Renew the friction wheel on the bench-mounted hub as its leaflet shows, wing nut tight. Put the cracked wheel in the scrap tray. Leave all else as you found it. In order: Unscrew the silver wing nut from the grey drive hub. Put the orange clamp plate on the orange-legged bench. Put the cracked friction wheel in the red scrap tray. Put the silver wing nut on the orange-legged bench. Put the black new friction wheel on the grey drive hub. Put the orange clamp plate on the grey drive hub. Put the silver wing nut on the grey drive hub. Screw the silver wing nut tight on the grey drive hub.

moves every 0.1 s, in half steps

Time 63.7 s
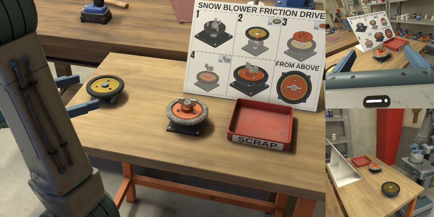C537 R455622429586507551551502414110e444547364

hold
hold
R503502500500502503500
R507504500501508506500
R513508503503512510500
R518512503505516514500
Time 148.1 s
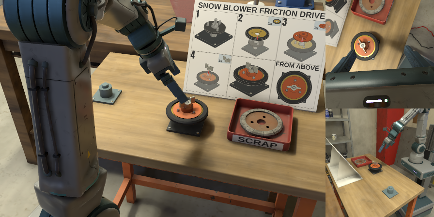C537 R509632446553584511515503401110e464546364

R489476469498474473500
R493488482498486483500
hold
hold
R503500500500500500500
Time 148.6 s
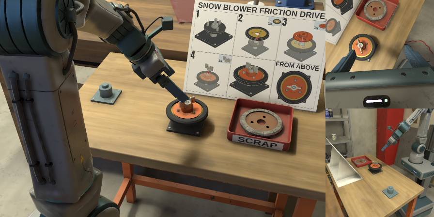C537 R508630442560579515524500403110e459545356

hold
hold
hold
hold
hold
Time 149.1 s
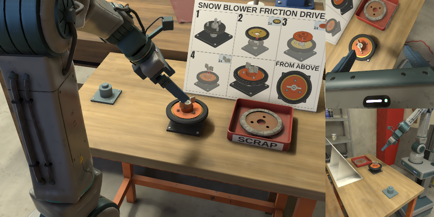C537 R508630442560579515524500403110e459545356

hold
hold
hold
hold
hold
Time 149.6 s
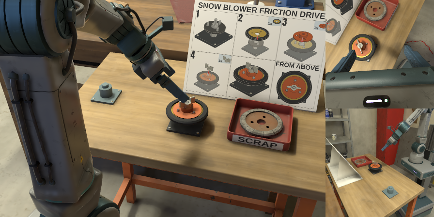C537 R508630442560579515524500403110e459545356

done
